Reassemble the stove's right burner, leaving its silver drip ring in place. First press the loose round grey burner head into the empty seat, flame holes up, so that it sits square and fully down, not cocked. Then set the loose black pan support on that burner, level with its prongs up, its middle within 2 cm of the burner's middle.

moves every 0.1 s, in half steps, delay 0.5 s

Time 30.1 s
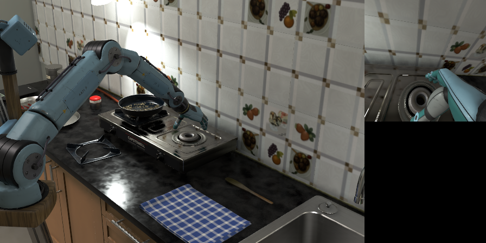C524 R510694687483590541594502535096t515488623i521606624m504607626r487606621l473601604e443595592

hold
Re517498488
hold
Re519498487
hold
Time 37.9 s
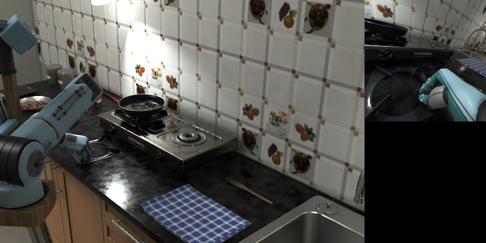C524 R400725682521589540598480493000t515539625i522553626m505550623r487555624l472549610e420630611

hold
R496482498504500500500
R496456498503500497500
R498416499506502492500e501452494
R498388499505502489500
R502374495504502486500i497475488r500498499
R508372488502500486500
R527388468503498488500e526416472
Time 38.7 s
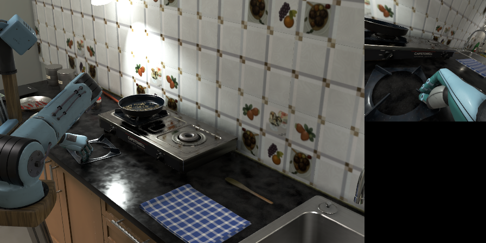C524 R400721682522589540597479493000t516540624i522553626m505551624r487550623l472549610e420628611

R553412447502494490500e555420461
R575448426502492495500
R584474415502490496500e590444446
R591492411501490498500e610472442
R593498410500490500500e623494437
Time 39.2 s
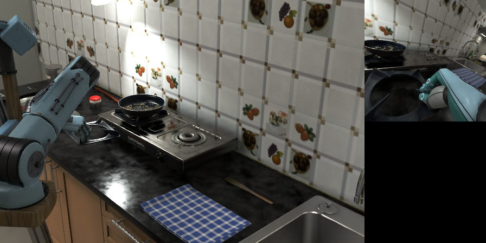C524 R403695679530586541595470492000t516540624i521554627m505551624r487550623l472549610e421611607

R599500417502488501500e617492430
R604498426502488501500e603478423
R611498443502490501500e586470422
R618498457501492498500e575470422
R622498478t504536481r501497499e565478429
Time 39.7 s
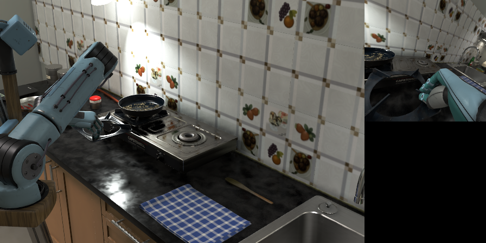C524 R423691661529585544595468500000t516540624i521554627m505551624r487550623l472549610e443600595

R623498494
R622496516502500501500
R621498528
R620496537
R618496540
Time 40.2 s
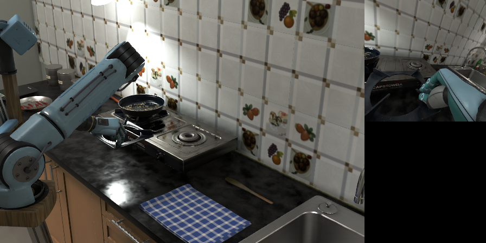C524 R449691651526585546595468506000t516540624i521554627m505552624r487550623l472549610e462595578

R618496540
R620498541
R617498542
R615498541
R602506537
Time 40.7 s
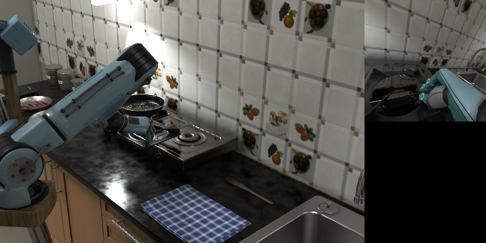C524 R476692658525585546595469506000t516540624i521554627m505552624r488550622l472549610e472595568

R585518530
R558530517
R532532508
R511522500
hold
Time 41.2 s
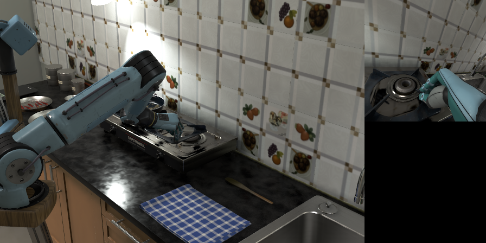C524 R500692667525585546595469507000t516540624i521554627m505552624r488550622l472549610e477600565

hold
R498496499503500499500
hold
hold
hold
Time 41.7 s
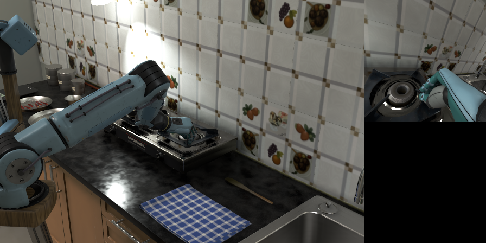C524 R508699669525585546595469506000t516540624i521554627m505552624r488550622l472549610e479606566

R498498499500502500500
R500500500
R502504501498504499500t504535481i497474487r500496498
R502504501
R500504500
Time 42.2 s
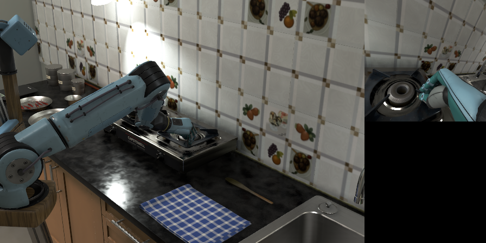C524 R508699669525585546595468506000t516540624i521554627m505552624r488550622l472549610e479607566

R498504499501502498500
R499506497r502494497
R498506499
R499506497
R498504499m500493496r501496498
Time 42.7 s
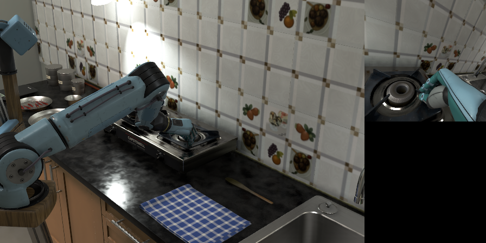C524 R509700670526586544595468505000t516540624i522553626m505552624r487549622l472549610e478608568

R496504498
R498504499
R497506497r500497498
R499506497
hold
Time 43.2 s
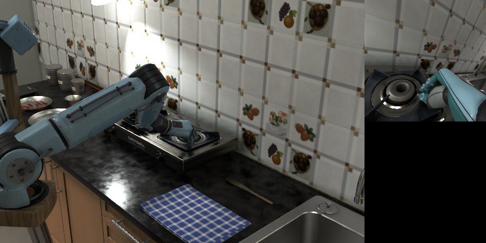C524 R509702670527585544594468504000t516540624i522553626m505551624r488548621l472549610e478610569

R498496499
hold
hold
hold
hold
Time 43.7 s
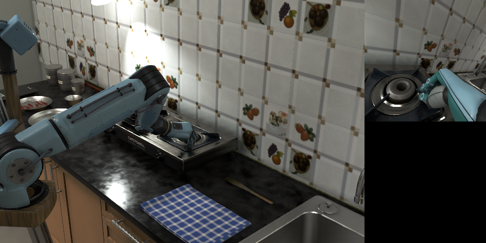C524 R509703670527585545595468504000t516540624i522553627m505551624r488548621l472549610e479611569

hold
Rt503533483i497476488r501498499
R499496497498500499500t501517493i498488495m500497498r500499499
Rt501500500i501500500m500499500r499500500
R498492499t500499500i501500500m500501500r499500500l500501500
R498486499r501500500
R498466499i499500500r501501500l500501500
R497444497
R491416487t500498500i500503500m500503500r500504500l500504500
R479402473t499493500i500508499m500508501r500510500l500511501
R462406448t499490500i500513500m500512501l500513500
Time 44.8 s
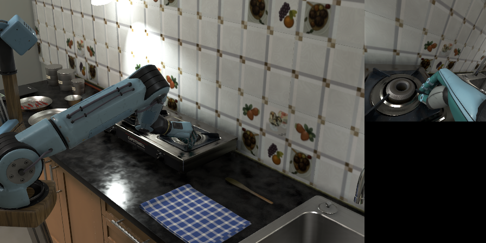C524 R509702670527586544595468504002t516537625i522555627m505553624r488549621l472550610e478610569

R447422428t499489500i499511499m499513501r500511500l500515500
R444442420t500489500i500510499m499513501r500513501l501513499
R447456423t500489500i500509499m499512501r500513501l501510500
R457468439t500489500i500510500m500511500r499514500l500512499
R468478455t500489500i500510500m500511500r500512500l500510500
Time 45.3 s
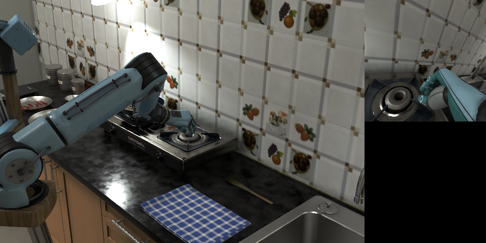C524 R506686666527585544594467504015t516532625i522563626m505561625r488558621l472560610e476596563

R480488476t500489500i500510500m500511500r500512500l501510500
R490494489t500489500i500511500m500511500r500511500l500511499
Rt500493500i500507500m500506500r500508500l500508499
Rm500502500
Rl500502500
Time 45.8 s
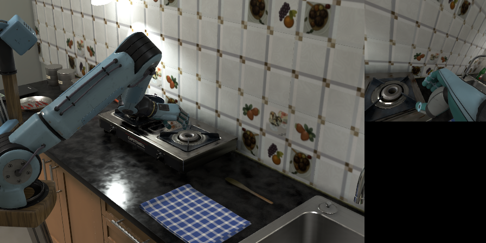C524 R496676650527585544594467504050t515515625i521579626m504580625r488578622l472580609e473582553

hold
hold
hold
hold
hold
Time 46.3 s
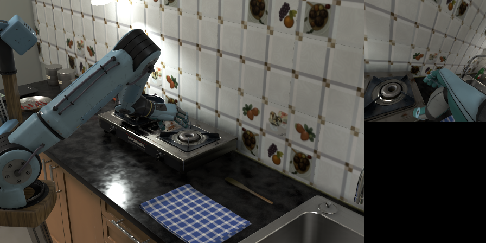C524 R495676649527586544594468504070t515504625i521589625m504590626r488590622l472591609e473581552

hold
hold
hold
hold
hold
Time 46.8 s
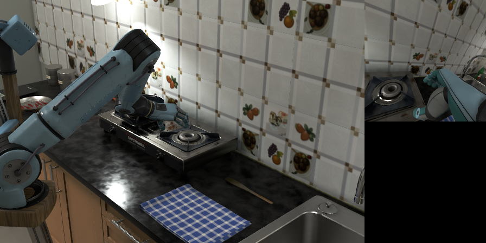C524 R495676649527586544595468504070t515504625i521589625m504590626r488590622l473590609e473581552

done
